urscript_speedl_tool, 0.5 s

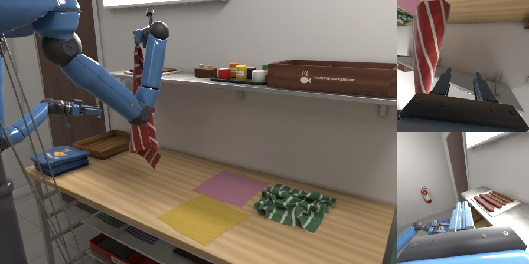R -265 33 1464, -52 14 84, 85 -5 53, 3. L -507 375 1553, 87 23 43, -44 0 90, 50. Base. Camera 724, -1 30 95, 100 2 0

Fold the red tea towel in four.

speedl(in_tool([-0.003, 0.007, 0.004, -0.33, -0.15, -0.48]), a=5) # right
rq_move(255) # right
speedl(in_tool([0.000, 0.000, 0.000, 0.00, 0.00, 0.00]), a=5) # left
rq_move(120) # left
set_base([0.000, 0.000, 0.000])
